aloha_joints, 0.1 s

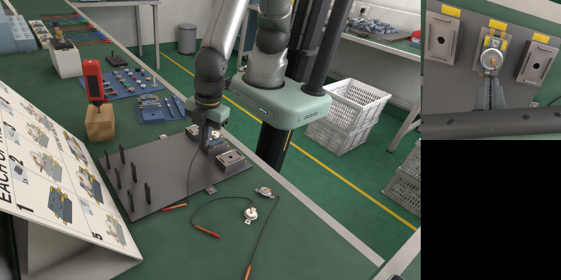R joints -27 28 -4 124 5 28 -1, 418 163 60, -1 0 -100, -35 94 0, 1. Torso joints 465. Base. Camera 772 632 503, -50 -63 -60, -82 57 8
[-0.469, 0.486, -0.073, 2.167, 0.080, 0.497, -0.024, 0.01, 0.465, 0.000, 0.000, 0.000]

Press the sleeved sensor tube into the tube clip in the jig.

[-0.472, 0.484, -0.076, 2.172, 0.082, 0.486, -0.016, 0.07, 0.465, 0.000, 0.000, 0.000]
